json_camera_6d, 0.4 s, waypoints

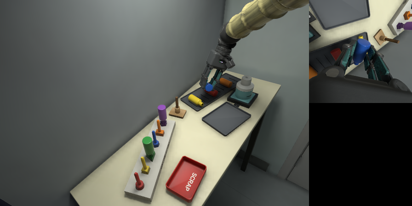R 242 -85 834, -27 84 48, -96 -20 -19, 33. Camera 1397, -13 -77 -63
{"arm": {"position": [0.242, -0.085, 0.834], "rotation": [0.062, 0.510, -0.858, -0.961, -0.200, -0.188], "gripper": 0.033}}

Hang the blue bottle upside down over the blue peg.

{"arm": {"position": [0.177, -0.054, 0.774], "rotation": [-0.214, 0.250, -0.944, -0.843, -0.535, 0.050], "gripper": 0.028}}
